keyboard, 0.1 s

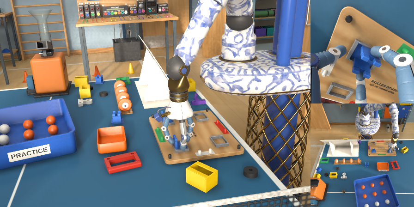R 58 518 948, 1 100 1, -17 -1 99, 47, tips 0 -39 147, 25 11 149, -26 11 149. Base. Camera 566, -2 37 93, 100 5 0

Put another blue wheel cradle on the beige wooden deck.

> z3 thumb 0 -1 0
